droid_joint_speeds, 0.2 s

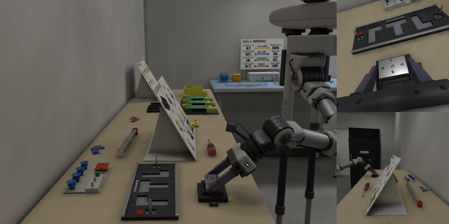R joints -59 60 64 83 99 65 33, 906 107 43, 58 -51 -64, -67 -74 -1, 72. Torso joints 631. Base. Camera 1562 724 436, -62 -76 -21, -77 63 -2

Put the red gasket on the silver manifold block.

[0.01, 0.13, -0.06, 0.05, -0.05, 0.09, -0.12, 0.35, 0.000, 0.000, 0.000, 0.00]
